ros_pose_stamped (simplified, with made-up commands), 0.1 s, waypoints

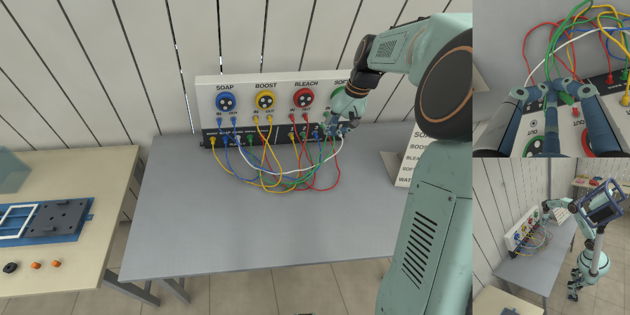R 529 -161 217, 7 2 -100, 74 67 7, 0, tips 0 -5 146, 11 5 146, -5 4 147. Base. Head -6 49. Camera 50 202 676, 66 -7 -75, -10 -99 0
pose: {position: {x: 0.5292, y: -0.1614, z: 0.2169}, orientation: {x: 0.408, y: 0.912, z: 0.024, w: 0.027}}
gripper: {position: 0.0000}
thumb: {thumb_x: 0.0000, thumb_y: -0.0050, thumb_z: 0.1462}
index: {index_x: 0.0108, index_y: 0.0047, index_z: 0.1463}
middle: {middle_x: -0.0049, middle_y: 0.0038, middle_z: 0.1475}
base: {forward: 0.0000, left: 0.0000, turn_left: 0.000}
head: {pan: -0.102, tilt: 0.851}

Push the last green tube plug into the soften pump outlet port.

pose: {position: {x: 0.5436, y: -0.2128, z: 0.2137}, orientation: {x: 0.476, y: 0.878, z: 0.024, w: 0.035}}
gripper: {position: 0.0136}
thumb: {thumb_x: 0.0000, thumb_y: 0.0116, thumb_z: 0.1357}
index: {index_x: -0.0109, index_y: -0.0062, index_z: 0.1317}
middle: {middle_x: 0.0174, middle_y: -0.0096, middle_z: 0.1296}
base: {forward: 0.0000, left: -0.0009, turn_left: 0.000}
head: {pan: -0.117, tilt: 0.848}
